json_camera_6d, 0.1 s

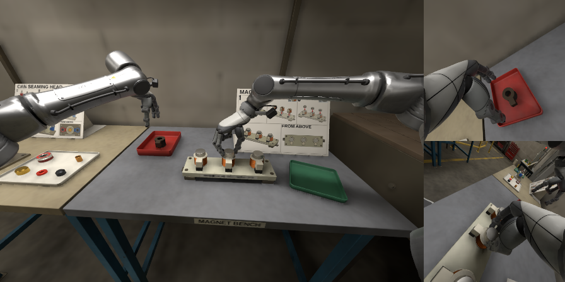R 61 36 542, 2 88 48, -100 4 -3, 29, tips 15 26 134, 26 72 136, 6 71 135, -11 45 61. L -258 -95 645, 0 87 48, 6 48 -87, 89, tips 10 2 134, 26 -104 135, 7 -104 135, -11 -44 71. Camera 389, 0 -88 -48
{"right": {"position": [0.061, 0.036, 0.542], "rotation": [0.043, 0.476, -0.879, -0.999, 0.036, -0.029], "gripper": 0.029, "thumb": [0.015, 0.026, 0.134], "index": [0.026, 0.072, 0.136], "middle": [0.006, 0.071, 0.135], "ring": [-0.011, 0.045, 0.061]}, "left": {"position": [-0.258, -0.095, 0.645], "rotation": [0.998, -0.030, 0.054, 0.062, 0.484, -0.873], "gripper": 0.089, "thumb": [0.010, 0.002, 0.134], "index": [0.026, -0.104, 0.135], "middle": [0.007, -0.104, 0.135], "ring": [-0.011, -0.044, 0.071]}}

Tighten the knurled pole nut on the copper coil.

{"right": {"position": [0.061, 0.037, 0.543], "rotation": [-0.391, 0.443, -0.807, -0.920, -0.184, 0.346], "gripper": 0.014, "thumb": [0.017, 0.053, 0.126], "index": [0.024, 0.060, 0.132], "middle": [0.006, 0.061, 0.131], "ring": [-0.011, 0.046, 0.060]}, "left": {"position": [-0.258, -0.095, 0.646], "rotation": [0.998, -0.030, 0.054, 0.062, 0.484, -0.873], "gripper": 0.089, "thumb": [0.010, 0.001, 0.134], "index": [0.026, -0.104, 0.135], "middle": [0.007, -0.104, 0.135], "ring": [-0.011, -0.044, 0.071]}}
